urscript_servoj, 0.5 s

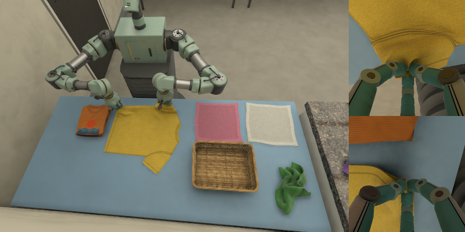R joints 86 42 -89 128 -124 111 79, 359 -167 850, -11 -1 -99, -86 50 9, 1, tips 0 -8 147, 7 5 148, -9 5 147. L joints 84 40 -79 130 -122 122 -23, 336 154 886, -15 0 -99, 29 -96 -4, 3, tips 0 12 146, 9 -3 146, -7 -2 146. Torso joints 281. Base. Camera 968 315 1835, -49 -10 -87, -8 99 -7
servoj([1.4992, 0.7384, -1.5503, 2.2358, -2.1583, 1.9456, 1.3848]) # right
rq_move(253) # right
set_thumb([0.000, -0.008, 0.147]) # right
set_index([0.007, 0.005, 0.148]) # right
set_middle([-0.009, 0.005, 0.147]) # right
servoj([1.4636, 0.7013, -1.3774, 2.2765, -2.1325, 2.1230, -0.4099]) # left
rq_move(250) # left
set_thumb([0.000, 0.012, 0.146]) # left
set_index([0.009, -0.003, 0.146]) # left
set_middle([-0.007, -0.002, 0.146]) # left
set_torso([0.281])
set_base([0.000, 0.000, 0.0000])

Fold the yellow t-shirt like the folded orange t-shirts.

servoj([1.5448, 0.7085, -1.5575, 2.0553, -2.0482, 1.9894, 1.2159]) # right
rq_move(169) # right
set_thumb([0.000, 0.025, 0.122]) # right
set_index([-0.032, -0.019, 0.107]) # right
set_middle([0.029, -0.017, 0.109]) # right
servoj([1.5629, 0.6597, -1.4199, 2.0285, -2.0511, 2.1688, -0.6217]) # left
rq_move(180) # left
set_thumb([0.000, -0.019, 0.124]) # left
set_index([-0.028, 0.016, 0.110]) # left
set_middle([0.031, 0.018, 0.108]) # left
set_base([0.000, 0.000, -0.0002])
